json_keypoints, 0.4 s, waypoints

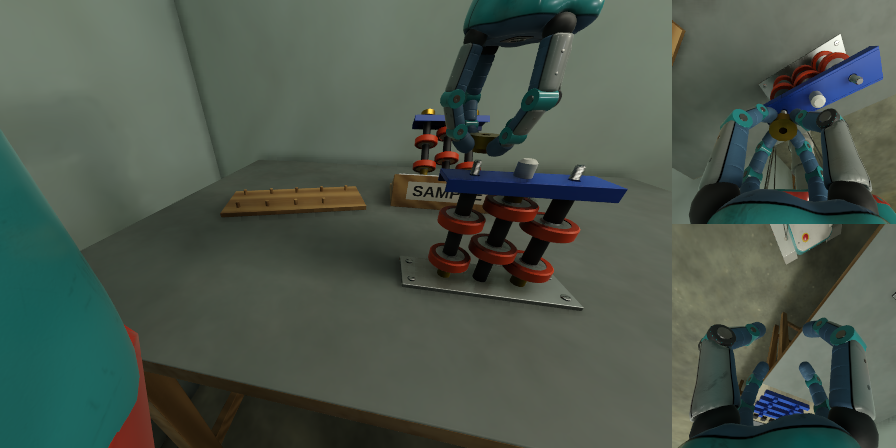R 356 -285 218, 0 0 -100, 94 33 0, 57, tips 0 -35 123, 35 0 123, 0 35 123, -35 0 123. L 407 117 178, 0 0 -100, 74 -67 -1, 22, tips 0 18 123, 19 0 123, 0 -18 123, -17 0 123. Base. Head 44 30. Camera 142 63 215, 62 60 -50, 69 -72 0
{"right": {"points": [355.9, -284.5, 338.1, 319.3, -297.5, 218.2, 391.8, -272.1, 217.9], "thumb": [0.0, -35.0, 122.7], "index": [35.4, 0.0, 122.8], "middle": [0.0, 35.3, 122.8], "ring": [-35.2, 0.0, 122.8]}, "left": {"points": [407.2, 116.6, 298.2, 422.3, 103.0, 178.1, 391.0, 131.3, 178.4], "thumb": [0.0, 17.9, 123.0], "index": [19.1, 0.0, 123.1], "middle": [0.0, -17.6, 123.4], "ring": [-16.5, 0.0, 123.0]}, "base": [0.0, 0.0, 0.000], "head": [0.767, 0.521]}

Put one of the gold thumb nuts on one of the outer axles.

{"right": {"points": [355.9, -284.6, 338.0, 319.2, -297.6, 218.2, 391.8, -272.1, 217.9], "thumb": [0.0, -35.1, 122.6], "index": [35.0, 0.0, 122.7], "middle": [0.0, 35.3, 122.7], "ring": [-35.3, 0.0, 122.7]}, "left": {"points": [407.1, 115.7, 292.1, 416.8, 106.9, 172.0, 396.3, 125.5, 172.2], "thumb": [0.0, 3.7, 116.1], "index": [-1.1, 0.0, 112.4], "middle": [0.0, 3.8, 111.7], "ring": [1.8, 0.0, 112.6]}}
